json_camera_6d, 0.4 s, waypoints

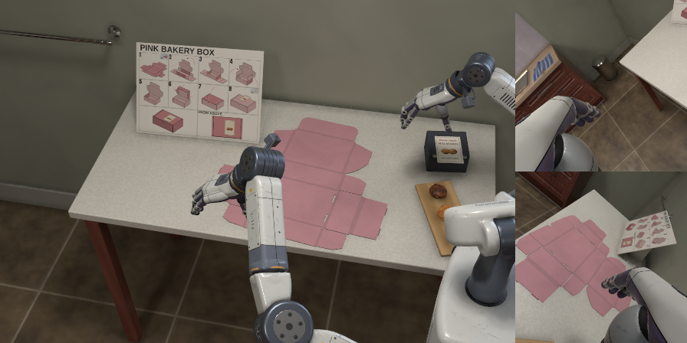R 458 -122 1853, 6 69 72, -97 -13 20, 96, tips 15 -12 123, 21 106 124, 4 106 125, -13 107 122, -28 104 102. L -72 87 1538, 5 70 72, 92 25 -31, 96, tips 15 12 123, 21 -106 124, 4 -106 125, -13 -107 122, -28 -104 102. Camera 1540, -5 -69 -72
{"right": {"position": [0.458, -0.122, 1.853], "rotation": [-0.232, 0.709, -0.666, -0.971, -0.129, 0.201], "gripper": 0.096, "thumb": [0.015, -0.012, 0.123], "index": [0.021, 0.106, 0.124], "middle": [0.004, 0.106, 0.125], "ring": [-0.013, 0.107, 0.122], "little": [-0.028, 0.104, 0.102]}, "left": {"position": [-0.072, 0.087, 1.538], "rotation": [0.389, -0.675, 0.627, 0.920, 0.247, -0.305], "gripper": 0.096, "thumb": [0.015, 0.012, 0.123], "index": [0.021, -0.106, 0.124], "middle": [0.004, -0.106, 0.125], "ring": [-0.013, -0.107, 0.122], "little": [-0.028, -0.104, 0.102]}}

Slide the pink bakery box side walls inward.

{"right": {"position": [0.454, -0.122, 1.852], "rotation": [-0.225, 0.709, -0.668, -0.973, -0.130, 0.190], "gripper": 0.096, "thumb": [0.015, -0.012, 0.123], "index": [0.021, 0.106, 0.124], "middle": [0.004, 0.106, 0.125], "ring": [-0.013, 0.107, 0.122], "little": [-0.028, 0.104, 0.102]}, "left": {"position": [-0.055, 0.059, 1.563], "rotation": [0.450, -0.658, 0.604, 0.891, 0.292, -0.346], "gripper": 0.096, "thumb": [0.015, 0.012, 0.123], "index": [0.021, -0.106, 0.124], "middle": [0.004, -0.106, 0.125], "ring": [-0.013, -0.107, 0.122], "little": [-0.028, -0.104, 0.102]}}
